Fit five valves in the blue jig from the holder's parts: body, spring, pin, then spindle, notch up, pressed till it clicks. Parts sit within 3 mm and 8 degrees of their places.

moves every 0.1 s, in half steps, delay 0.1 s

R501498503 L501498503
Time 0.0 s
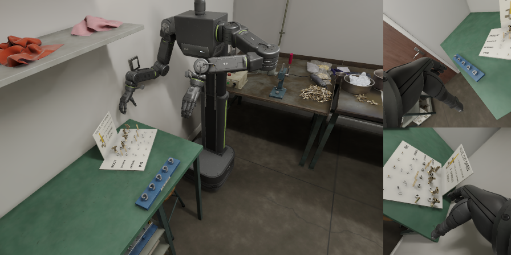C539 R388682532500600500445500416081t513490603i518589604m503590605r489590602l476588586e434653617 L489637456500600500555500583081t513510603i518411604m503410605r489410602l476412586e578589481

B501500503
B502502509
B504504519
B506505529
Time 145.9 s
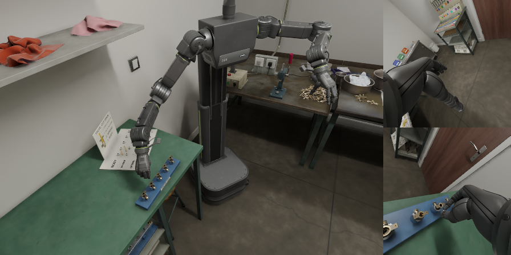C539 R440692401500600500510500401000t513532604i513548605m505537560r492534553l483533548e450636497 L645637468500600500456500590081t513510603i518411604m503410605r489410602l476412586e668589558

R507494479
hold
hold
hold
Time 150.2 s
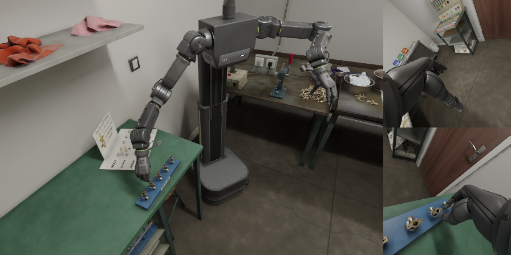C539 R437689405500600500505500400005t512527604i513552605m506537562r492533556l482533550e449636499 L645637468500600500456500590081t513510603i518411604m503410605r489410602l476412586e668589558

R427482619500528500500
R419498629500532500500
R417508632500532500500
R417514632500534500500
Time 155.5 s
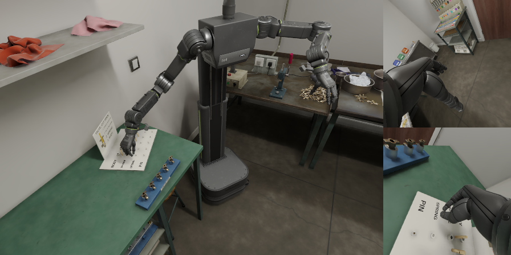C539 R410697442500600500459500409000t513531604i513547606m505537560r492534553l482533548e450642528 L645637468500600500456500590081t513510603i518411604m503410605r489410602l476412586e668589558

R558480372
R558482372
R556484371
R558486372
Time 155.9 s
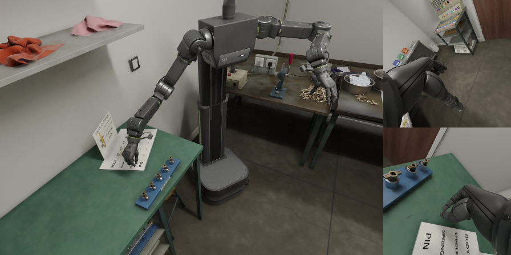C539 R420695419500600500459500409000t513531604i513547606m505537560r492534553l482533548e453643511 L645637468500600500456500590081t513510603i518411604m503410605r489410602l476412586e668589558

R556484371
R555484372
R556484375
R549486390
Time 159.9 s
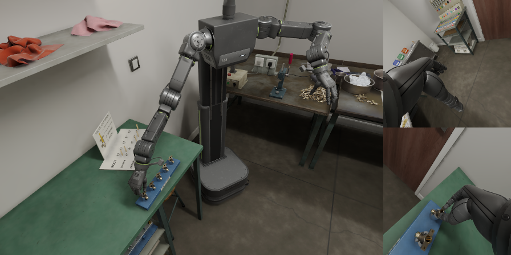C539 R434696386500600500459500409005t512527604i513552606m505537562r492534555l482533550e464634477 L645637468500600500456500590081t513510603i518411604m503410605r489410602l476412586e668589558

R494444538
R491446568
R487458603e466548612
R485474627
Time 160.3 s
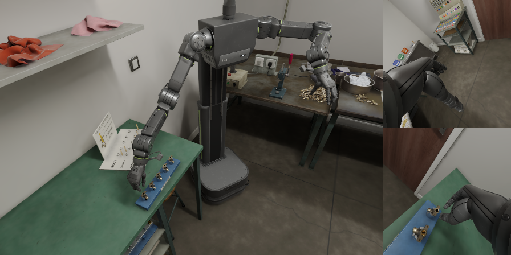C539 R433688394500600499459499409005t512527604i513552606m505537562r492534555l482533550e460639488 L645637468500600500456500590081t513510603i518411604m503410605r489410602l476412586e668589558

R481488641
R479498645
R478504647
R478510647
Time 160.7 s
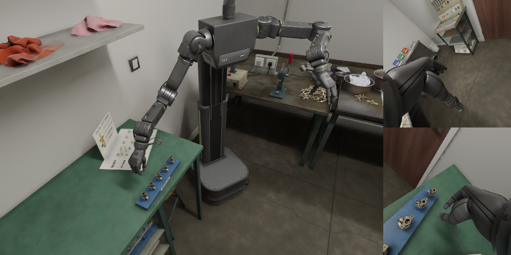C539 R430687413500600499459499409005t512527604i513552606m505537562r492534555l482533550e456645510 L645637468500600500456500590081t513510603i518411604m503410605r489410602l476412586e668589558

R478512647
R478514647
R478514647
R479514645
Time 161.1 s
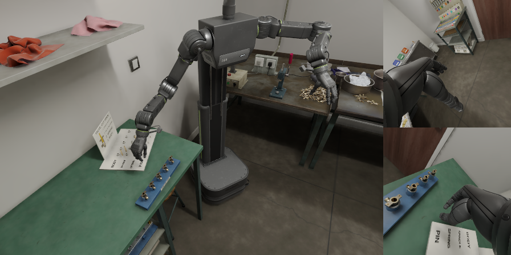C539 R427689435500600499459499409005t512527604i513552606m505537562r492534555l482533550e457646532 L645637468500600500456500590081t513510603i518411604m503410605r489410602l476412586e668589558

R479516645
R479518645
R478522642
R479528640
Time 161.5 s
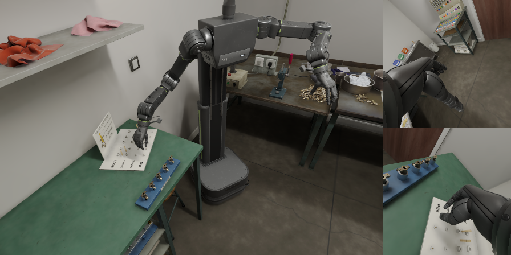C539 R424692457500600499459499409005t512527604i513552606m505537562r492534555l482533550e460642551 L645637468500600500456500590081t513510603i518411604m503410605r489410602l476412586e668589558

R481538634
R482546624
R485552595
R489550563
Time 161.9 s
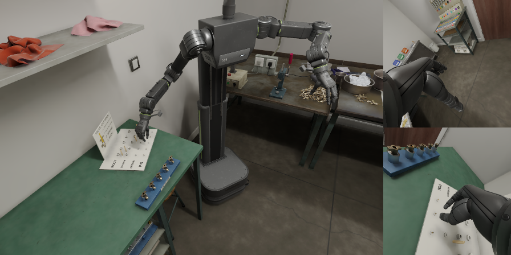C539 R422698478500600499459499409005t512527604i513552606m505537562r492534555l482533550e463636565 L645637469500600500456500590081t513510603i518411604m503410605r489410602l476412586e668589558

R494538534
hold
hold
R499502502
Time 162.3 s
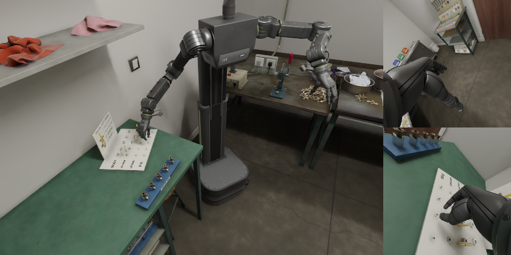C539 R421703484500600500459500409005t512527604i513552606m505537562r492534555l482533550e464635566 L645637469500600500456500590081t513510603i518411604m503410605r489410602l476412586e668589558

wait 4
R498500499
hold
R498500499
hold
hold
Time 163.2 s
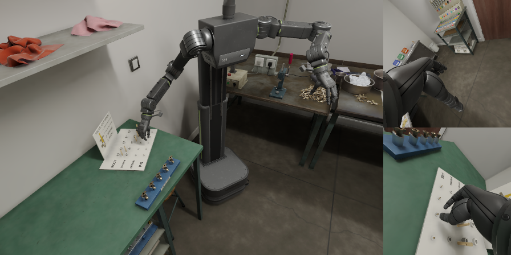C539 R421703483500600500459500409005t512527604i513552606m505537562r492534555l482533550e464636566 L645637469500600500456500590081t513510603i518411604m503410605r489410602l476412586e668589558

hold
R497516501
R497530501
R499540502
R499540502
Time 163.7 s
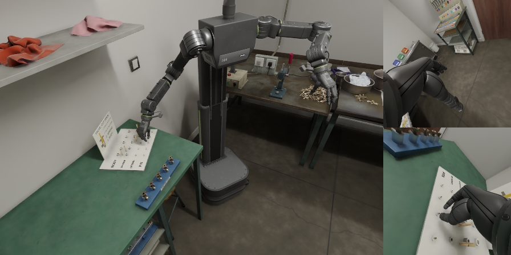C539 R420708483500600500459500409005t512527604i513552606m505537562r492534555l482533550e464636564 L645637469500600500456500590081t513510603i518411604m503410605r489410602l476412586e668589558

R499528502
hold
hold
hold
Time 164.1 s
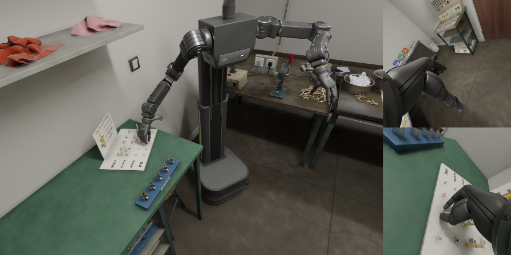C539 R420710483500600500459500409005t512527604i513552606m505537562r492534555l482533550e464637563 L645637469500600500456500590081t513510603i518411604m503410605r489410602l476412586e668589558

hold
R501502503
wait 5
Rt500504501i501494500
hold
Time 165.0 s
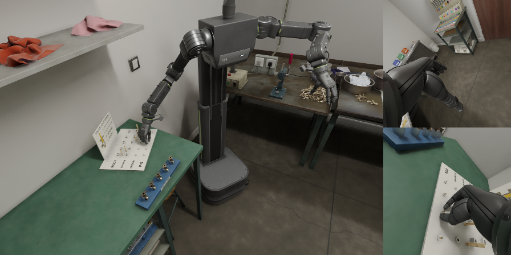C539 R420711483500600500459500409004t512527604i513552606m505537562r492534555l482533550e464637563 L645637469500600500456500590081t513510603i518411604m503410605r489410602l476412586e668589558

Rt500505500i501493500
Rt500506499i501494499
Rt500503499i500497499
Ri500497499m500500499
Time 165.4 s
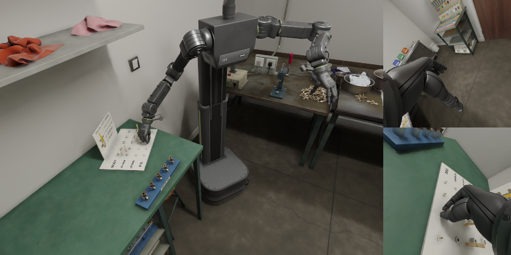C539 R420711483500600500459500409000t512532605i514546606m505537562r492534555l482533550e464637563 L645637469500600500456500590081t513510603i518411604m503410605r489410602l476412586e668589558

Rr500500499
Rl501500499
Rm500500499
hold
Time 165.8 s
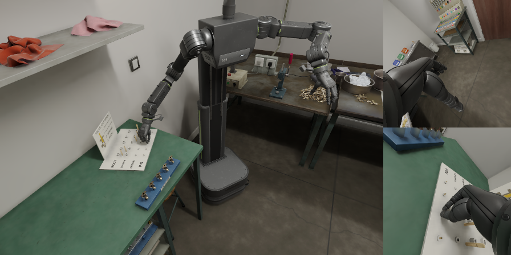C539 R420711483500600500459500409000t512532604i514546606m505537561r492534554l482533549e464637563 L645637468500600500456500590081t513510603i518411604m503410605r489410602l476412586e668589558

hold
R499498502
R499496502
hold
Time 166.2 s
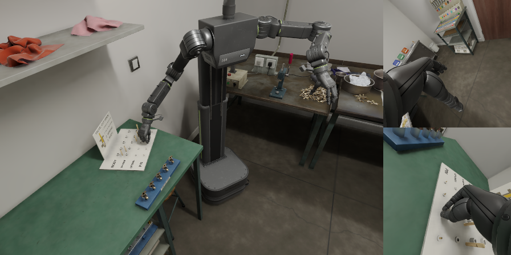C539 R420710483500600500459500409000t512532604i514546606m505537561r492534554l482533549e464637563 L645637468500600500456500590081t513510603i518411604m503410605r489410602l476412586e668589558

R499496502
hold
hold
hold
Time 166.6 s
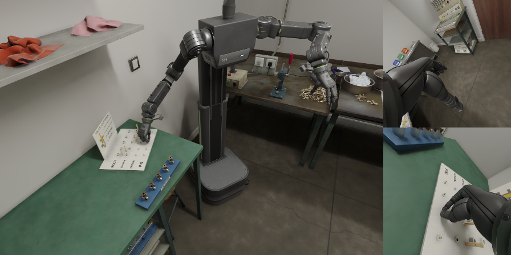C539 R420710484500600500459500409000t512532604i514545606m505537561r492534554l482533549e464637564 L645637469500600500456500590081t513510603i518411604m503410605r489410602l476412586e668589558

R500494500
R500488500
R501474498
R506462494
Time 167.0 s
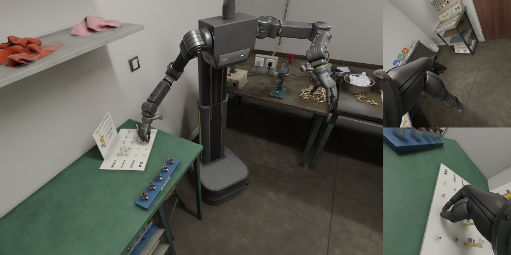C539 R421708483500600500459500409000t512532604i514545606m505537561r492534554l482533549e464637564 L645637468500600500456500590081t513510603i518411604m503410605r489410602l476412586e668589558

R525450473
R547444446
R571448421
R584456405e526544455
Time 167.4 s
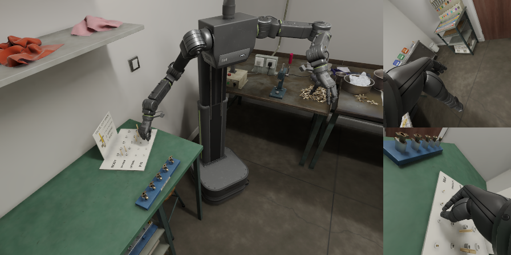C539 R426701477500600500459500409000t512532604i514545606m505537561r492534554l482533549e466639563 L645637469500600500456500590081t513510603i518411604m503410605r489410602l476412586e668589558

R591466398e505536447
R593472394e479522440
R594474393e460512433
R594476393e463516424
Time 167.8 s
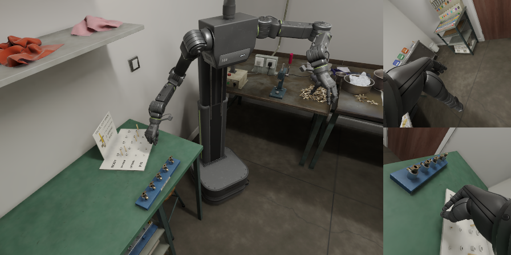C539 R441696460500600500459500409000t512532604i514545606m505537561r492534554l482533549e465644554 L645637468500600500456500590081t513510603i518411604m503410605r489410602l476412586e668589558

R593478394e485528413
R588480398
R574482416
R557484436
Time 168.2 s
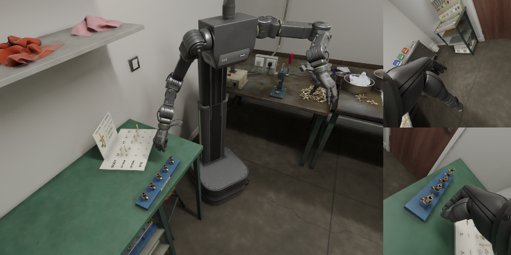C539 R455693444500600500459500409000t512532604i514545606m505537561r492534554l482533549e465649541 L645637468500600500456500590081t513510603i518411604m503410605r489410602l476412586e668589558

R535488463
R517494482
hold
hold
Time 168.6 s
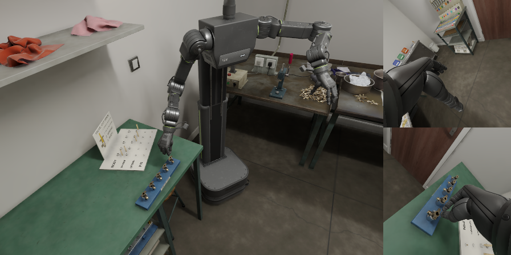C539 R459692439500600500459500409000t512532604i514545606m505537561r492534554l482533549e466651536 L645637469500600500456500590081t513510603i518411604m503410605r489410602l476412586e668589558

hold
hold
R501512503
R501524503
R501528503
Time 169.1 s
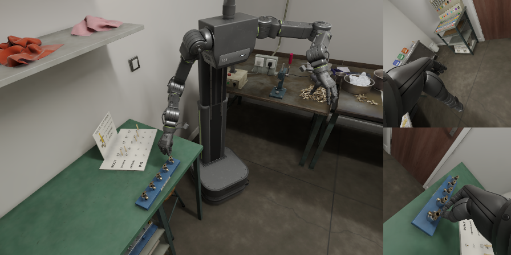C539 R460693439500600500459500409000t512532604i514545606m505537561r492534554l482533549e467651536 L645637468500600500456500590081t513510603i518411604m503410605r489410602l476412586e668589558

R499524502
R499516502
hold
hold
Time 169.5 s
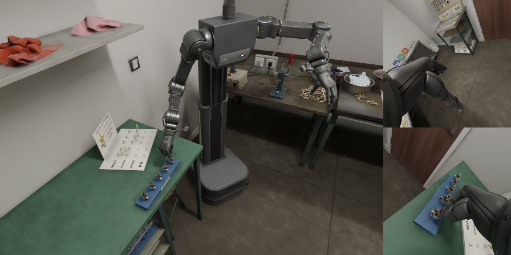C539 R460696439500600500459500409000t512532604i514545606m505537561r492534554l482533549e468651536 L645637468500600500456500590081t513510603i518411604m503410605r489410602l476412586e668589558

hold
hold
Rt500501500i500499500
Rt501500500i500499500
Rt500499500i500501500
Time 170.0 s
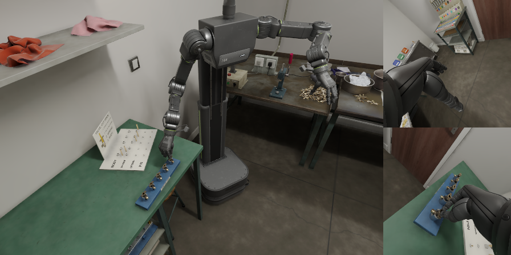C539 R460697439500600500459500409000t512532605i514546606m505537561r492534554l482533549e468651536 L645637468500600500456500590081t513510603i518411604m503410605r489410602l476412586e668589558

Rt500498500i500502500
Rt500497500i500503500
Rt500497500i499506500
Rt500496500i499508500m500500501
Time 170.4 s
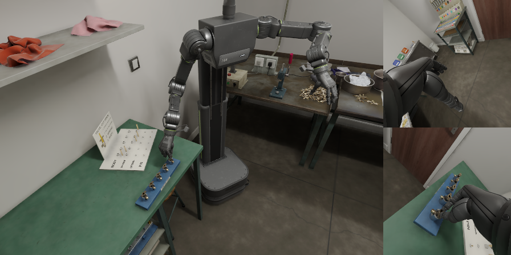C539 R460697439500600500459500409000t512529605i514544606m505537561r492534554l482533549e468651536 L645637468500600500456500590081t513510603i518411604m503410605r489410602l476412586e668589558

Rt500498500r500500501l500500501
hold
Ri500503499
Ri500501500
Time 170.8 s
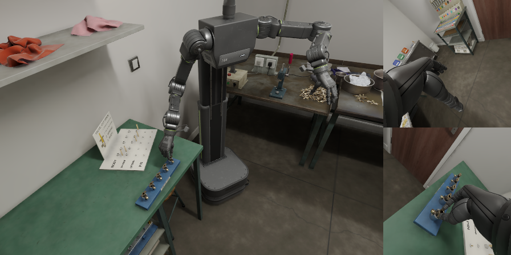C539 R460696439500600500459500409005t512527605i513552606m505537562r492534555l482533550e468651536 L645637468500600500456500590081t513510603i518411604m503410605r489410602l476412586e668589558

hold
hold
Ri500499500
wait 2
R498478503
R494458510
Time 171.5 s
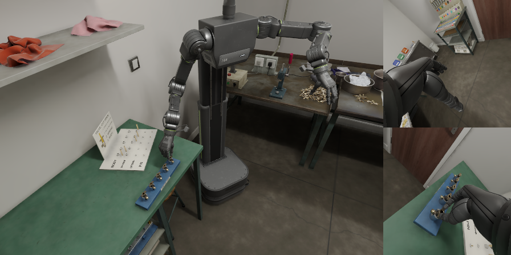C539 R460695439500600500459500409005t512527605i513551606m505537562r492534555l482533550e468651536 L645637468500600500456500590081t513510603i518411604m503410605r489410602l476412586e668589558

R476448534
R456452565
R437470593e463452589
R426486612e445428607
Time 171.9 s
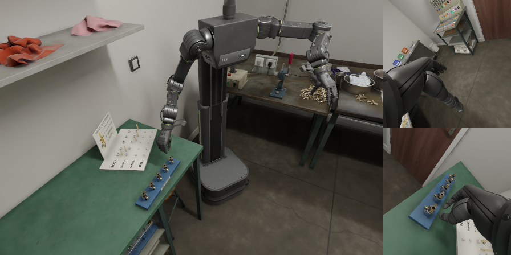C539 R454689446500600500459500409005t512527605i513551606m505537562r492534555l482533550e464647544 L645637468500600500456500590081t513510603i518411604m503410605r489410602l476412586e668589558

R419502622e449416614
R417510625e461414609
R417516625
R417520625e493424593
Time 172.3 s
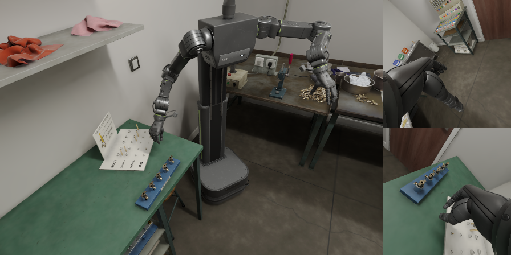C539 R440690468500600500459500409005t512527605i513551606m505537562r492534555l482533550e457634561 L645637469500600500456500590081t513510603i518411604m503410605r489410602l476412586e668589558

R417524625e497424581
R417530625
R420540620
R425548611
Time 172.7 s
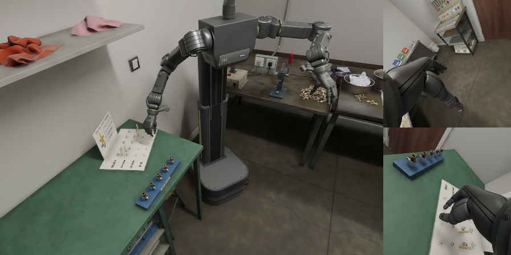C539 R428696487501600499459500409005t512527605i513551606m505537562r492534555l482533550e456622573 L645637469500600500456500590081t513510603i518411604m503410605r489410602l476412586e668589558

R442554584
R460552558
R478538531
hold
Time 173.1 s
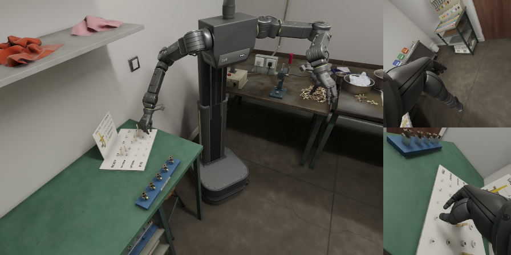C539 R422703496500600499459500409005t512527605i513551606m505537562r492534555l482533550e453617574 L645637469500600500456500590081t513510603i518411604m503410605r489410602l476412586e668589558

hold
hold
hold
R500516500
R500530500
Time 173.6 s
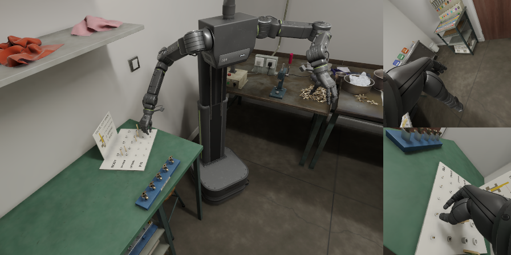C539 R421704496500600500459500409005t512527605i513551606m505537562r492534555l482533550e453617574 L645637469500600500456500590081t513510603i518411604m503410605r489410602l476412586e668589558

R500540500
R500538500
R500528500
hold
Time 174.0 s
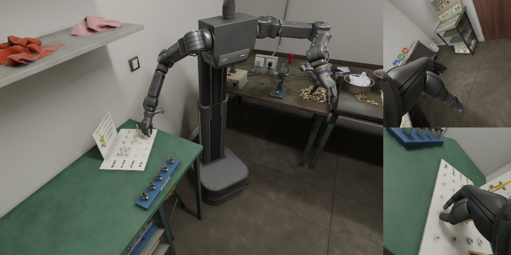C539 R422710496500600500459500409005t512527605i513551606m505537562r492534555l482533550e453620572 L645637469500600500456500590081t513510603i518411604m503410605r489410602l476412586e668589558

hold
hold
R499500502
hold
hold
